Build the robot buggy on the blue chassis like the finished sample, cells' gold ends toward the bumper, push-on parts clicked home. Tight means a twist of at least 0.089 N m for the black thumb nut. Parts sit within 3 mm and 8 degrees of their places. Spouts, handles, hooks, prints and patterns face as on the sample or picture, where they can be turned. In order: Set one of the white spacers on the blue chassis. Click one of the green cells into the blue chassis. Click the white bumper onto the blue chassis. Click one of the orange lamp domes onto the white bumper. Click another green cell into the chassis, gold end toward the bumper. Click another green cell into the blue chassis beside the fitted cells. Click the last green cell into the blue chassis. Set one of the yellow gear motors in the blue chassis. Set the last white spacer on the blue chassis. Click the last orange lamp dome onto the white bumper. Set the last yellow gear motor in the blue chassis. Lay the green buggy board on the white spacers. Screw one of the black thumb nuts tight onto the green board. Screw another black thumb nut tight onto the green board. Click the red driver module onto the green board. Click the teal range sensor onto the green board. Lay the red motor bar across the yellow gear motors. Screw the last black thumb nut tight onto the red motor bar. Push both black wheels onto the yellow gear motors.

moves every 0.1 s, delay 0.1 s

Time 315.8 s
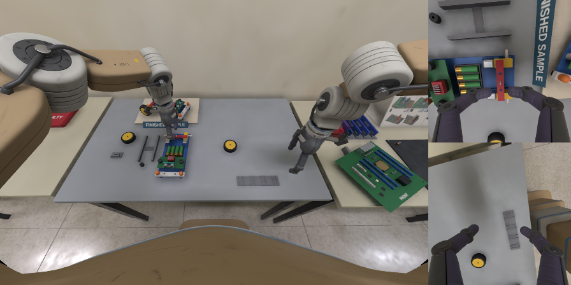C555 R568605310500600500476500403075t500454646i500545646e611512290 L457619350500600502501498600025t500521631i500480631e434527303 E500554

hold
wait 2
Lt500503502i500497502
Lt500514511i500485512
Lt500529516i500466517
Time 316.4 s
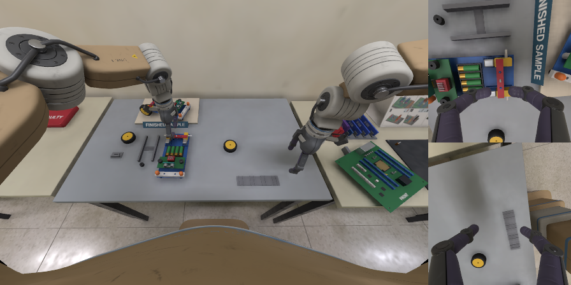C555 R568605310500600500476500403075t500454646i500545646e611512290 L457618350500600501501499600029t500523632i500478632e434527303 E500554

Lt500545513i500456513
Lt500537505i500462504
Lt500524499i500477499
hold
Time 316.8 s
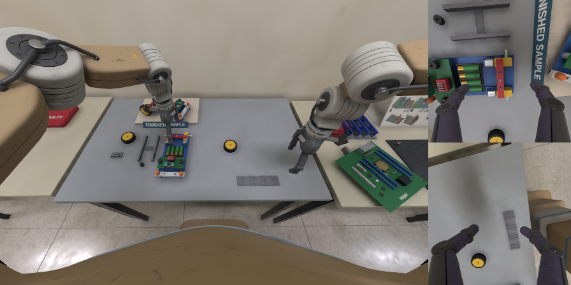C555 R568605310500600500476500403075t500454646i500545646e611512290 L457618350500600501501499600125t500571647i500429647e434527303 E500554

hold
L498497497t500500499i500501500
L496491496t500487500i500512500
L492485492500497500500
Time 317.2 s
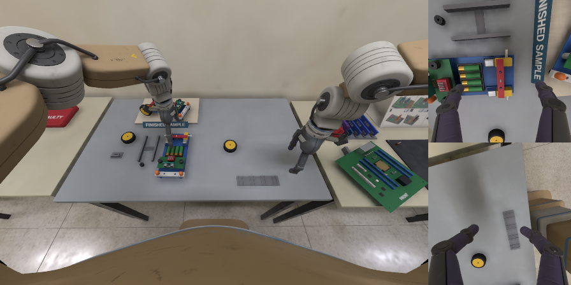C555 R568605310500600500476500403075t500454646i500545646e611512290 L456616349500600501501499600124t500571646i500430647e433525302 E500554

L483486484500488500500t500488500i500510499
L475490476499477500500t500493499i500510499
L472495474499470499500t500495500i500511500
L472498474500465499500t500496500i500512500
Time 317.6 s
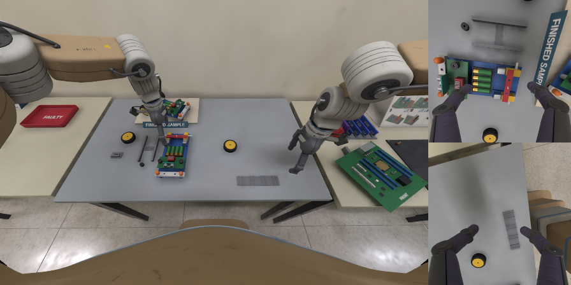C555 R568605310500600500476500403075t500454646i500545646e612512290 L448612341500600501470499595096t500557646i500444647e416522301 E500554

L472500474499463500500t500495500i500512500e467498491
L473502474499463500500t500493500i500511500e469496489
L473504473499462499500t500492500i500512500
L473505475499463499500t500492500i500512500e471504487
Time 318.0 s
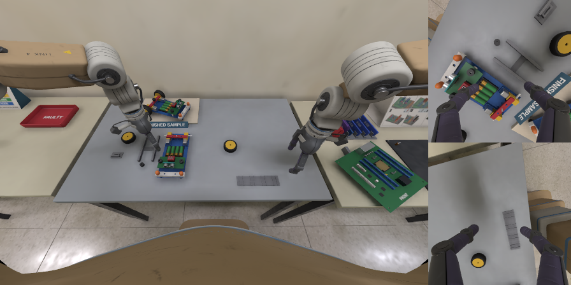C555 R568605310500600500476500403075t500454646i500545646e612512290 L437613331500600501428499570078t500551646i500456647e404521297 E500554

L477507478499468500500t500492500i500512500e478501489
L481509481499472500500t500492500i500512500e483505491
L484511484499474500500t500492500i500512500e484508492
L486513487500477500500t500489500i500511500
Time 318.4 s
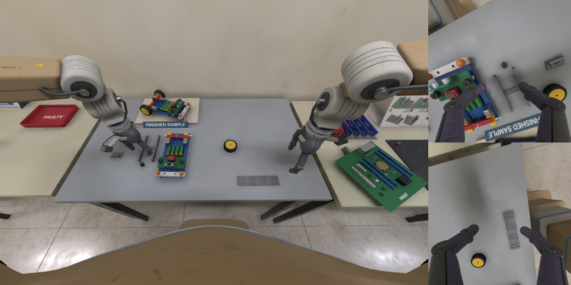C555 R568605310500600500476500403075t500454646i500545646e612512290 L427618322500600500403500524052t500540646i500472647e391524290 E500554

L490516489500482500500t500488500i500506500
L493518492500488500500t500488500i500504500
L496518495500494500500t500491500i500501500
L499516497t500497499i500507498
